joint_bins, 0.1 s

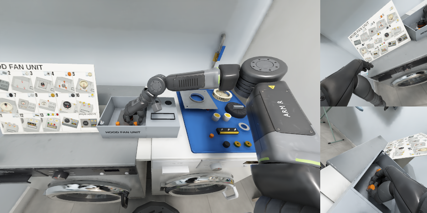R joints 117 36 -114 101 121 -41 -29, 481 -47 41, 0 0 -100, 18 98 0, 9, tips 16 34 124, 24 57 125, 6 59 125, -10 40 60, -21 40 54. L joints 124 100 -75 124 97 -92 20, 332 422 204, 0 0 -100, -100 9 0, 96, tips 15 12 123, 21 -106 124, 4 -106 125, -13 -107 122, -28 -104 102. Torso joints 204. Base. Head -20 35. Camera 142 -29 445, 69 -28 -67, -34 -94 5

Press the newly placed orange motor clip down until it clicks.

128 128 128 128 128 128 128 0 128 125 129 128 129 129 128 129 129 128 128 127 128 128 127 128 128 128 128 128 128 128 255 128 128 128 128 128 128 128 128 128 128 128 128 128 128 128 128 128 128 128 128 128
